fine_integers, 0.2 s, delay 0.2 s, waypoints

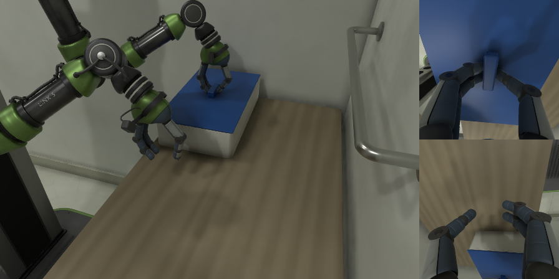R 482 64 132, 17 1 -99, -98 5 -17, 46, tips 0 -32 145, 12 31 147, -12 31 146. L 474 437 117, -4 -1 -100, 100 2 -4, 15, tips 0 17 144, 12 -15 146, -12 -15 146. Base. Camera 774 -431 574, -28 76 -58, 94 34 -1
48161,6379,13194,-20721,21806,-1707,4615,0,-3204,14520,1152,3105,14657,-1151,3138,14634,47352,43668,11733,-21872,-22271,482,1516,0,1742,14420,1152,-1491,14615,-1151,-1477,14645,0,0,0

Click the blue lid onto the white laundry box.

48159,6324,13187,-20723,21809,-1705,4583,0,-3177,14523,1151,3116,14650,-1151,3148,14627,47233,43599,10373,-21911,-22300,286,59,0,-1471,12600,1151,1009,13356,-1151,1235,13340,-5,12,-1
